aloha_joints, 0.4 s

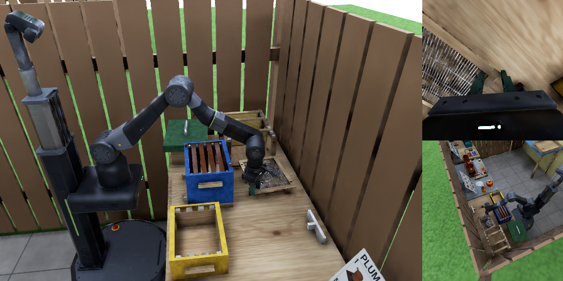R joints 8 59 58 6 61 -153, 699 -139 75, 6 8 -100, -61 -79 -10, 37. Torso joints 384. Base. Camera 483 -1147 948, 3 85 -52, 100 -5 -3
[0.144, 1.030, 1.004, 0.099, 1.059, -2.674, 0.34, 0.384, 0.000, 0.000, 0.000]

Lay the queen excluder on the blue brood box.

[0.148, 0.986, 0.987, 0.110, 1.118, -2.678, 0.00, 0.384, 0.000, 0.000, 0.000]
